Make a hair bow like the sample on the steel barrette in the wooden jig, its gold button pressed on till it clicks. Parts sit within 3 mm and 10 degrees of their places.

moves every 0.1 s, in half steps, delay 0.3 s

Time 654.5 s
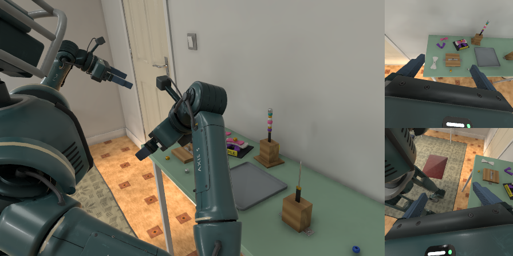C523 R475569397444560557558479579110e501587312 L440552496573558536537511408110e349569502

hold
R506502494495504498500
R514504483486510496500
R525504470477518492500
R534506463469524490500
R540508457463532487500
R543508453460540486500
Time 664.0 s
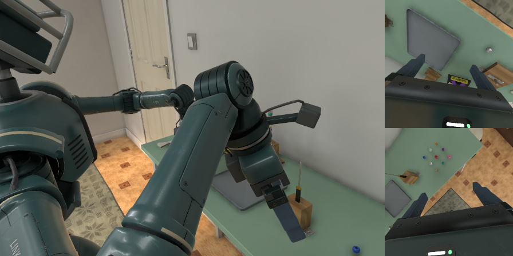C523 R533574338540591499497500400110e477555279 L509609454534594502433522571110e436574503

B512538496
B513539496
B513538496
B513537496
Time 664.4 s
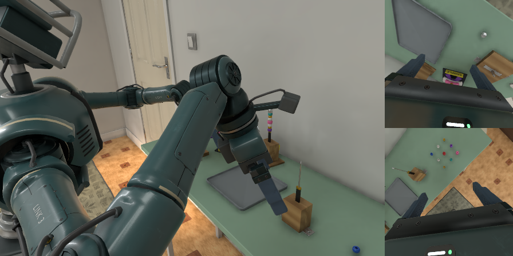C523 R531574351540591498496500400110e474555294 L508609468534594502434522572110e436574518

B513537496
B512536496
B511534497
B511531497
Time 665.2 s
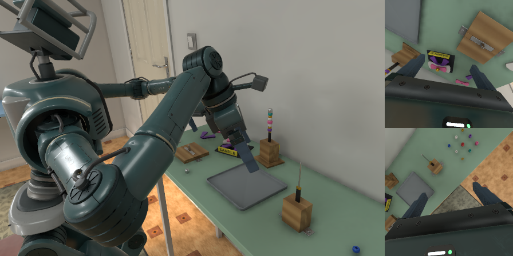C523 R528574381540591497494500400110e470555325 L508609499534594501436522573110e437574550

B505513499
B503509499
B501505500
hold
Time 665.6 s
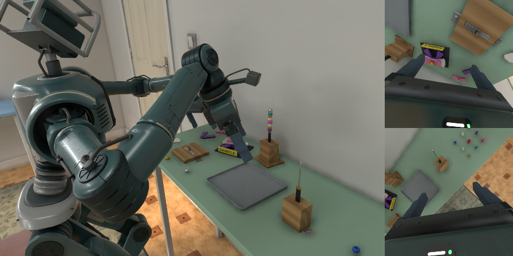C523 R527574391540591497493500400110e469555334 L508609508534594500436522574110e437574560

hold
B501501499
B501503499
B502504500
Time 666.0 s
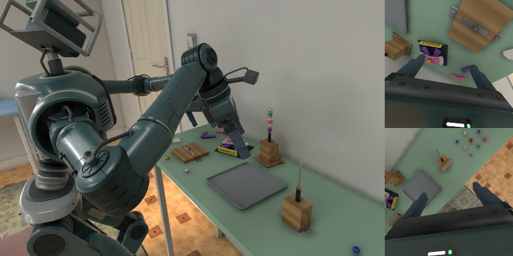C523 R527574393540591497493500400110e468555337 L508609511534594501436522574110e437574562

B502505500
B502505499
B502506499
B502507499
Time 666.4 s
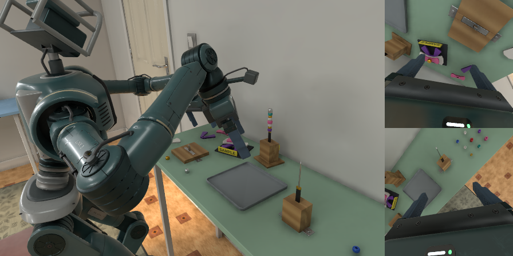C523 R527574394540591497493500400110e468555338 L508609512534594501436522574110e437574563

B502508500
B503508499
B503508499
B503509499
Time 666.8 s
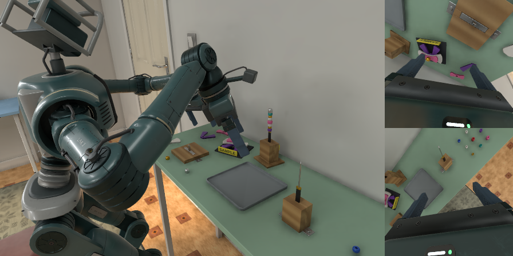C523 R527574396540591497493500400110e468555340 L508609514534594500436522574110e437574566

B503510499
B503510499
B503510499
B504510499
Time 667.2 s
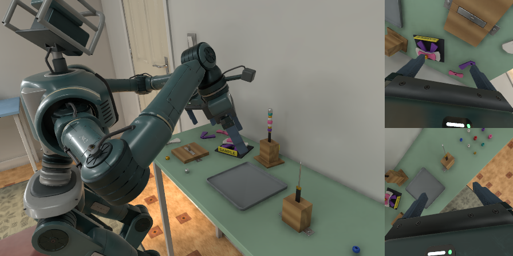C523 R527574400540591497492500400110e467555344 L508609517534594500437522574110e437574569

B504510499
B504510499
B503511499
B503511499
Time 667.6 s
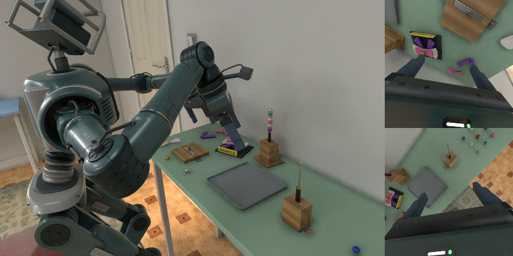C523 R526574404540591497492500400110e467555348 L508609522534594500437522574110e438574574

B503510499
B504509499
B503509499
B503509499
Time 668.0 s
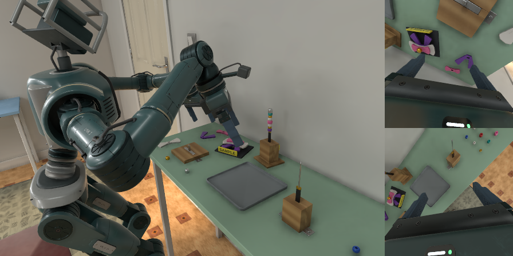C523 R526574408540591496492500400110e466555353 L508609526534594500437522574110e438574579

B503509499
B503508499
B502507499
B502506500
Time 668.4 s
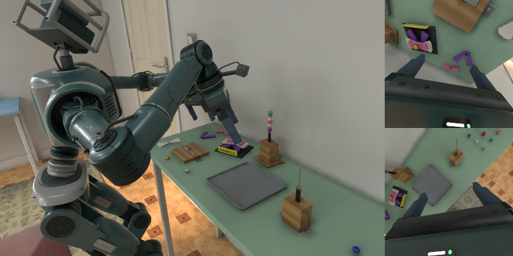C523 R526574412540591496491500400110e466555357 L508609530534594500437522575110e438574583

B502506500
B502505500
B501504499
B501503499
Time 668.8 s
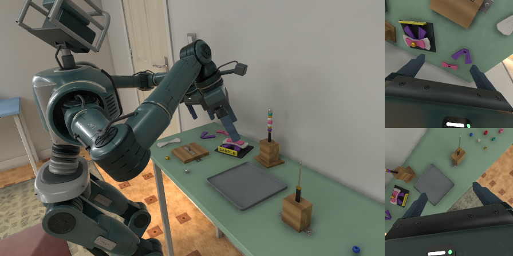C523 R525574415540591496491500400110e466555360 L508609533534594500437522575110e438574586

B501502500
hold
B500501500
hold
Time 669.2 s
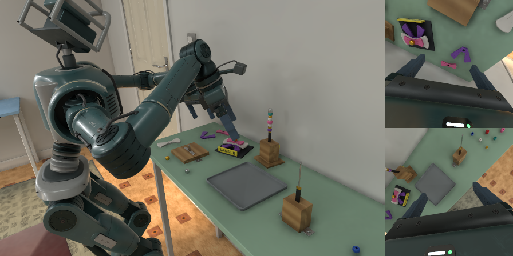C523 R525574417540591496491500400110e465555362 L508609535534594500438522575110e438574588

hold
hold
hold
hold
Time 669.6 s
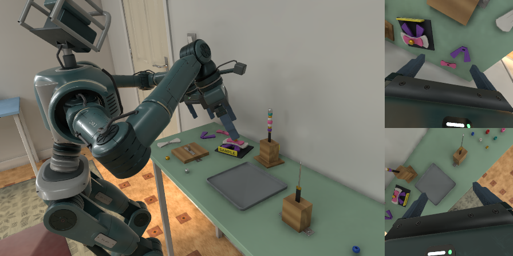C523 R525574417540591496491500400110e465555362 L508609535534594500438522575110e438574588

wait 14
L497516509499500510462
L495532518498500523500
L490548525495502537500
L488556529493502545500
L489556524494502542500
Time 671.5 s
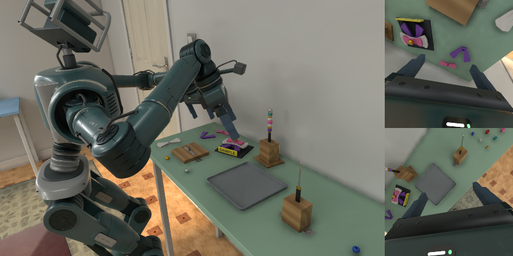C523 R525574417540591496491500400110e465555362 L508610536531595500437521575105e438574588

L491550515497502533500
L495538508499500517500
L498526504
L500512500500500500500
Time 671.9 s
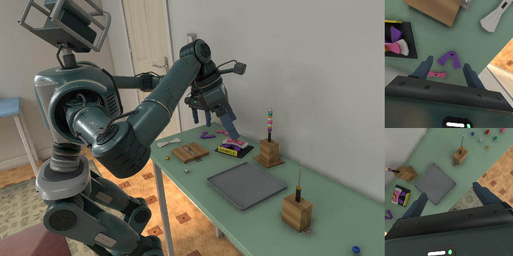C523 R525574417540591496491500400110e465555362 L506622541503600496434505575072e441576584

hold
hold
hold
L497504499500500500463
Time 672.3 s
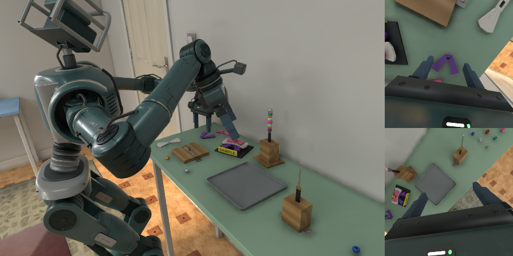C523 R525574417540591496491500400110e465555362 L505628542495600495434500575072e442578582

L495512496
L493520493
L490524492
L490528492
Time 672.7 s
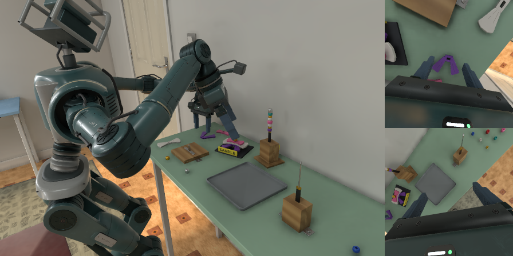C523 R525574417540591496491500400110e465555362 L505628542495600495434500575064e442578582

L491528494
L495526496
L499520498
L500514500
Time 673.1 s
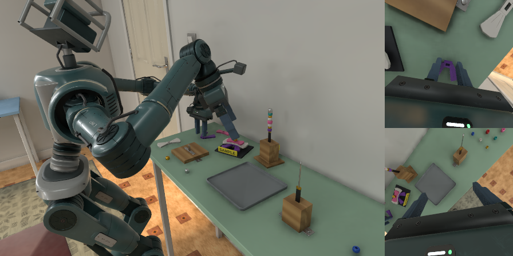C523 R525574417540591496491500400110e465555362 L503634540495600495434500575035e442580582

L500508500
L500504500
hold
hold
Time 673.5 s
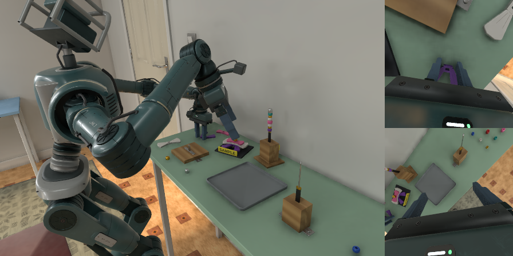C523 R525574417540591496491500400110e465555362 L502638540495600495434500575035e441582582

L500500500500502500465
hold
hold
hold
hold
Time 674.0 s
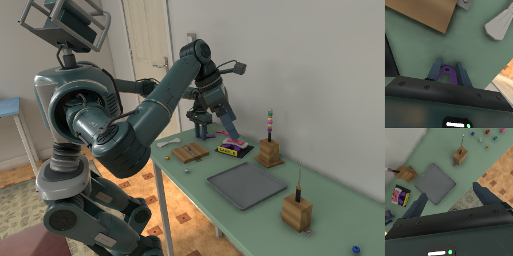C523 R525574417540591496491500400110e465555362 L502638540495600495435500576031e441583582

hold
L500482500500498500500
L500466500502492499500
L502458499501476497500
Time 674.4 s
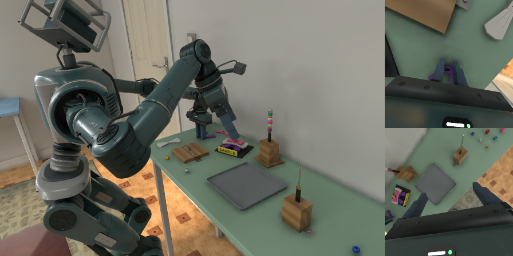C523 R525574417540591496491500400110e465555362 L502638540495600495435500576021e441583582

L501462497502458496500
L498464494502446496500
L499464491502442496500
L498466487502442496500
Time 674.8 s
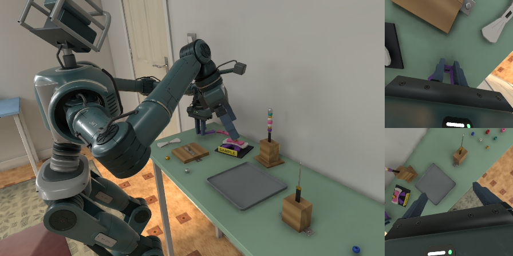C523 R525574417540591496491500400110e465555362 L503631540496600495426501567021e441580582

L496472483502440496500e504502495
L494476480501440497500e505506492
L493480478501440497500e505506492
L495482477501440497500
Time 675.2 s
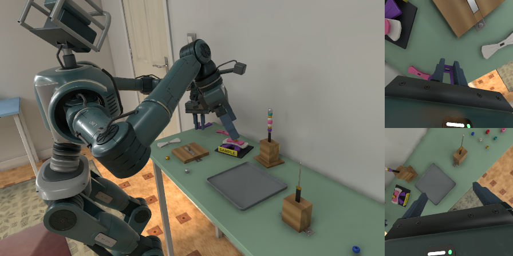C523 R525574417540591496491500400110e465555362 L502624538501600497405502531021e441579583

L494484476501438497500
L494486476498438497500e507496493
L492490474498440497500e507490496
L492492474499440498500e507494493
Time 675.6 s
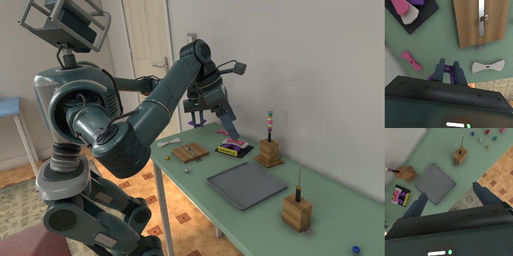C523 R525574417540591496491500400110e465555362 L501619533504600498401504487021e442580582

L492492474499440498500e508488495
L492494474496440498500e510486493
L491496472496438498500e509492492
L491496472497440499500e510500486
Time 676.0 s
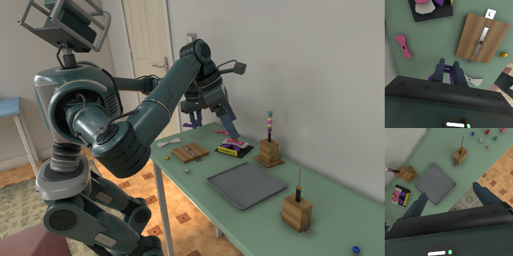C523 R525574417540591496491500400110e465555362 L499617527507600499417505445021e444579580

L492496474497440499500e513488487
L491498472497440499500e511488488
L490498471497438499500e512494485
L490500471497438499500e513486487
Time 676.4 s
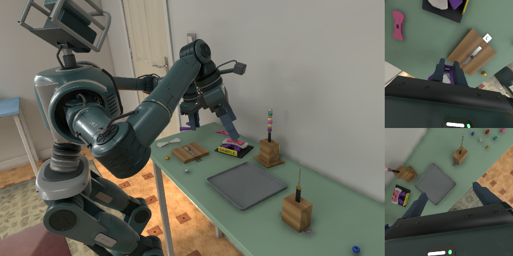C523 R525574417540591496491500400110e465555362 L498616522508600500448504415021e446577578

L490500471497438499500e511488488
L490502471497440499500
L489508469497440499500e511500481
L490514471497442499500e511496483
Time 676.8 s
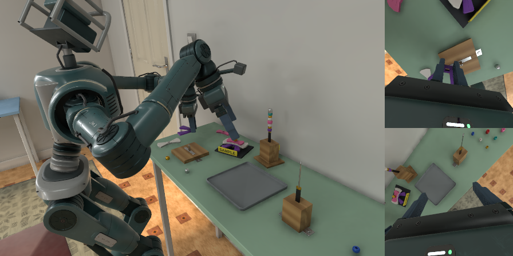C523 R525574417540591496491500400110e465555362 L496616515508600502491502400021e448575575

L492520474498446501500e510502482
L493526483498456501500
L497530492500468500500
L499526498500484500500
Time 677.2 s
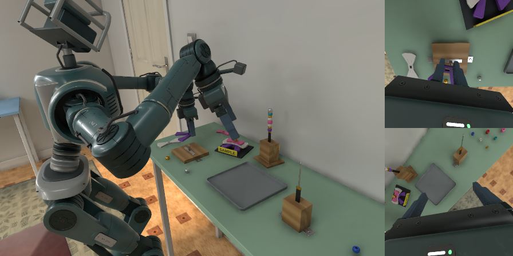C523 R525574417540591496491500400110e465555362 L493618509507600503534500406021e451574572

L500520500500494500500
L500512500
hold
hold
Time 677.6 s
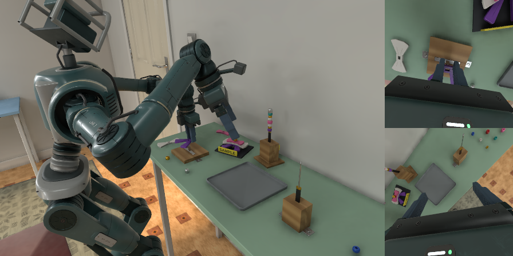C523 R525574417540591496491500400110e465555362 L493623507506600504551500414021e451577569

hold
L500502500
L498506501500502500500
L498510501500504500500
L500510500
L500510500
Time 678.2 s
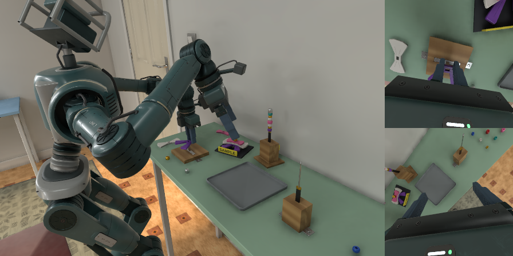C523 R525574417540591496491500400110e465555362 L493625507506600504552500414021e451578569

L500510500
L500510500
L500510500
L500510500
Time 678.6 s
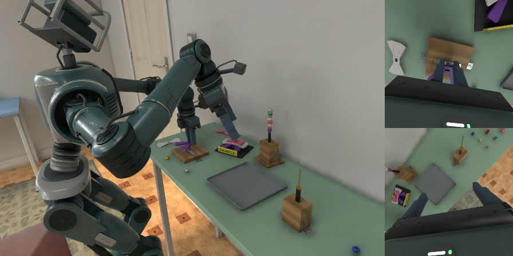C523 R525574417540591496491500400110e465555362 L493627507506600504550500413021e450579570

L500510500
L500512500
L500512500
L500510500
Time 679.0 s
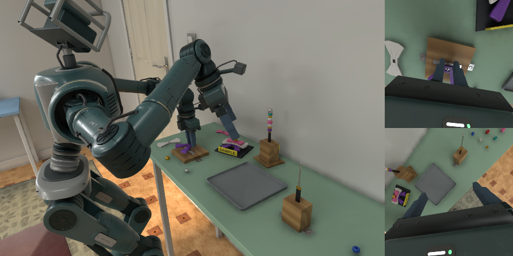C523 R525574417540591496491500400110e465555362 L493629507506600504550500413021e450580570

L500510500
L500510500
L500510500
L500508500500500500511
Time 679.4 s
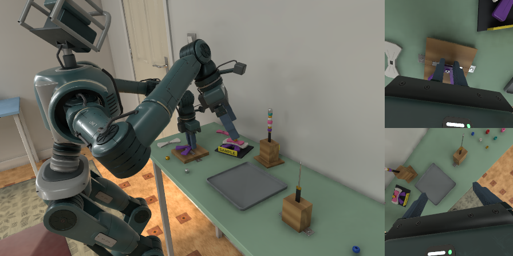C523 R525574417540591496491500400110e465555362 L493631507506600504550500413021e450581569

hold
hold
hold
hold
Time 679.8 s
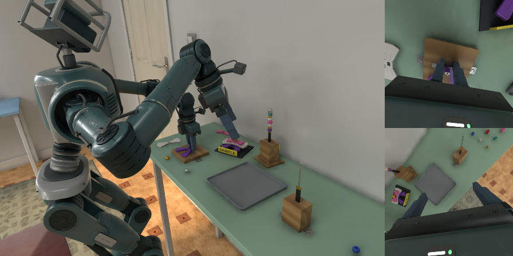C523 R525574417540591496491500400110e465555362 L493633507506600504550500413026e449582569

hold
R491506515501498502460 L500482500
R482514535502496503460 L498460501
R472520556503494505460 L496438512499498496500
R463526572504494507460 L491428527500496493500
R457530581504492507468 L482430553499496491500
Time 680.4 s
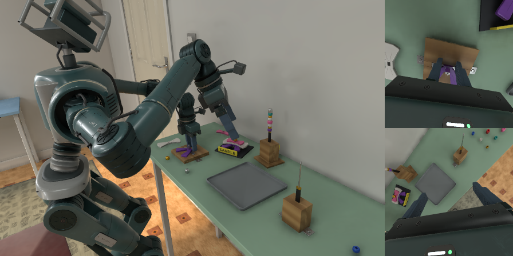C523 R524574418540592497492500400110e466555363 L493632507506600504550500413032e450581569

R454534587507490507500 L474438574498496489500
R453536593507488507500 L469446587498494487500
R451536594507488507500 L466450591500494488500
R453534593505488508500e550504551 L466452591501494490500
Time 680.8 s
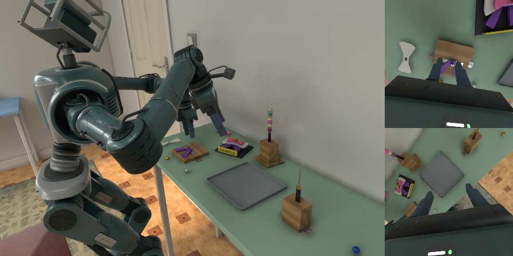C523 R517579432536593501496502400074e472555367 L491618513511599503552497414032e448575576

R452534591505486508500e549504556 L468454593502492489500
R454534590506486506500 L468456593502492489500
R454534590505486504500 L466456594503492491500
R454534590502488503500 L466456594505492492500
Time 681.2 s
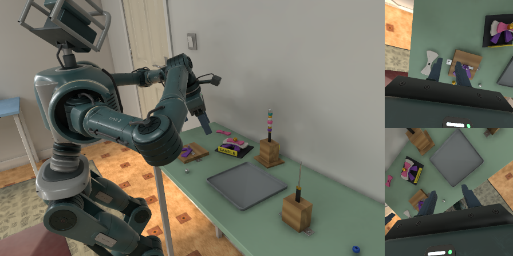C523 R507587452531595508505507400060e482557377 L484607533520598503555492417032e434570593

R454534590502488503500 L466458594506492491500
R455534592503486501500 L465456597507492493500
R454534590503486501500 L464456595507492496500
R454534590500488500500e526510598 L466456594508492497500
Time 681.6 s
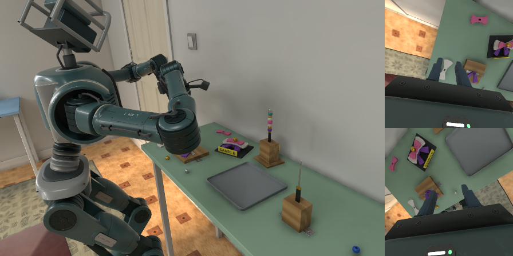C523 R497594472526596514514510402060e492560392 L477597553527596507559489420032e416565605

R455534589499488498500 L465456597511490498500
R455532589498488497500 L464456598511490498500
R455534589496490498500 L464456595511492498500
R454534587496490498500 L466458591510492501500
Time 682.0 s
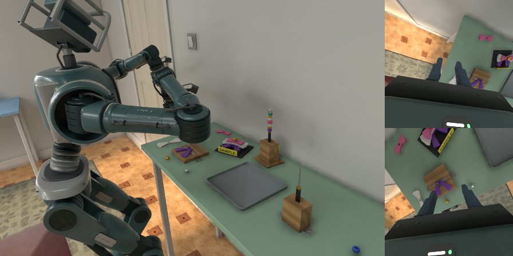C523 R487602491524596517523511403060e499563412 L469588573531594514563491423032e398561611

R456536586497490495500 L468462586510492501500
R458540585497490495500 L473468572507494500500
R458542585495492496500 L478474557506496501500
R460546578495492496500 L485482539506498501500
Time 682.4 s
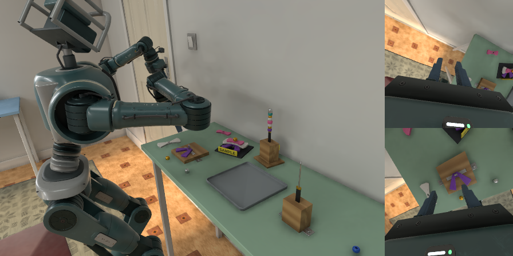C523 R478609510525596516531508405060e500566436 L462578594531592523568496427032e383558613

R466550568495492496500 L491490523
R476552547497494495500 L497496509
R487548528498496497500
R495538510
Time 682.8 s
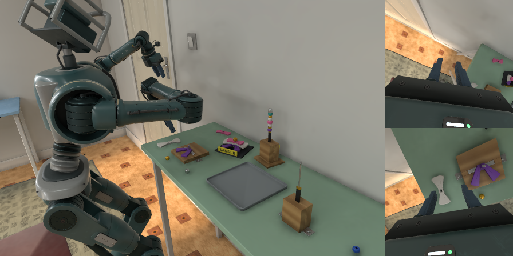C523 R469618528527595514537503407060e494569457 L457573607529591528570499429032e377556612

R499524503
R502510499 L500500500
hold
hold
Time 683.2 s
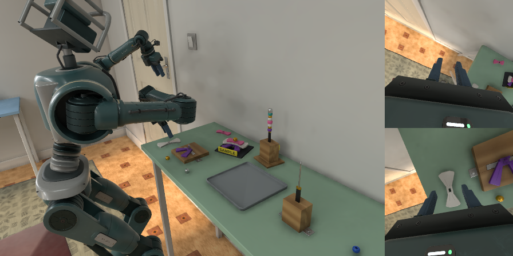C523 R465628535529595512540500408060e489574465 L456572608529591529570500429032e376556612

hold
R497508499500500500470
R497516499
R496524501
R497528499
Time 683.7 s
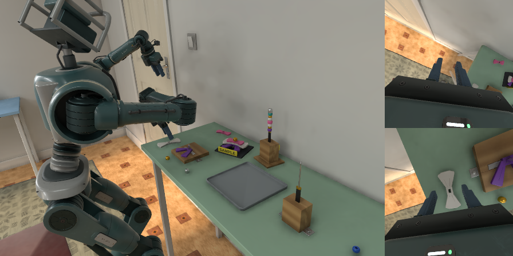C523 R465629535529595513540500408060e489574464 L456572608529591529570500429032e376556612

R497528499
R499522498
R500514500
R500510500
